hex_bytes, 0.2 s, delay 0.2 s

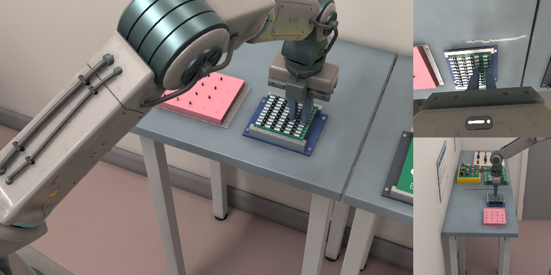R 127 809 747, 0 100 0, 91 0 -43, 13. Camera 1651, -4 76 65, 100 5 0

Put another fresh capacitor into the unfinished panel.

7FF78677D800800800E2B
